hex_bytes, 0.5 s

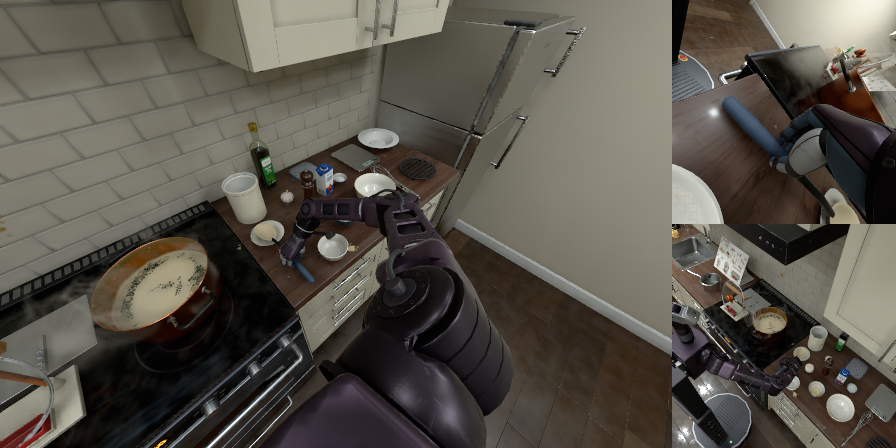R -136 632 401, -10 99 10, -64 1 -77, 13, tips 12 25 105, 17 51 105, 3 49 105, -11 47 102, -23 47 91. Base. Camera 651, 0 74 67, 100 0 0

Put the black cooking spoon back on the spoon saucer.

800800800800800800ABD80466A86C80290082A7FA8D58237F88D481E7FF891800800800800
